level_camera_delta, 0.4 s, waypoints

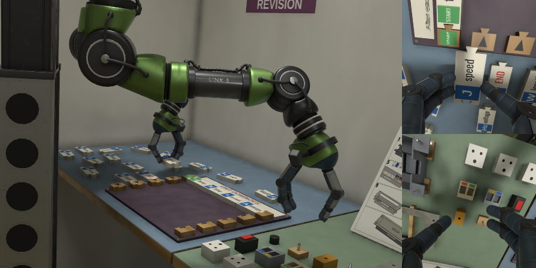R 230 315 905, -1 100 0, -82 -1 57, 52, tips 0 -35 146, 12 34 147, -12 34 147. L -79 386 1500, 7 99 8, -81 10 -57, 34, tips 0 25 144, 12 -27 146, -12 -27 146. Base. Camera 449, 1 20 98, 100 -7 0

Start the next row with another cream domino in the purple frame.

R500500501500499500501t500500500i500500500m500501500 L548518408492500505485t500487497i500512497m500512497 B500500500
